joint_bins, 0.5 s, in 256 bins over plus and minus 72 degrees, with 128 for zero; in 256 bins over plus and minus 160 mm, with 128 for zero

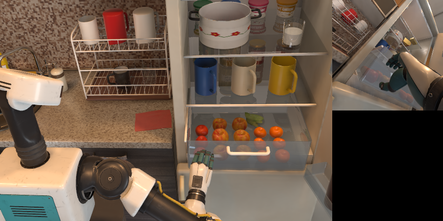R joints -44 59 106 -102 -60 152, 363 -392 23, 91 -20 -35, 35 -3 93, 59, tips 15 9 124, 20 83 125, 4 85 126, -13 85 122, -27 87 109. Torso joints 302. Camera -551 -412 963, 79 11 -60, 9 -99 -7

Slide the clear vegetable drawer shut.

153 115 119 120 152 128 163 128 128 128 129 129 128 128 128 128 128 128 128 128 128 128 128
